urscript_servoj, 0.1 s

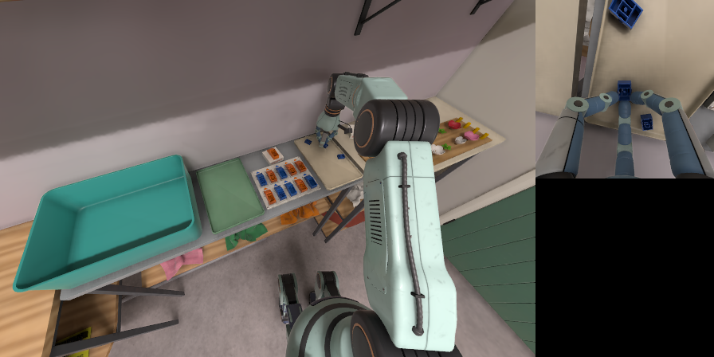R joints 6 46 56 1 67 -105, 625 -72 22, 0 0 -100, -15 99 0, 11, tips 0 -19 147, 16 9 146, -3 2 146. Torso joints 174. Camera 50 206 592, 56 -3 -83, -6 -100 0
servoj([0.1122, 0.8041, 0.9761, 0.0205, 1.1742, -1.8345])
rq_move(235)
set_thumb([0.000, -0.019, 0.147])
set_index([0.016, 0.009, 0.146])
set_middle([-0.003, 0.002, 0.146])
set_torso([0.174])

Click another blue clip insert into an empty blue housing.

rq_move(250)
set_thumb([0.000, -0.014, 0.145])
set_index([0.011, 0.006, 0.144])
set_middle([0.001, 0.000, 0.144])
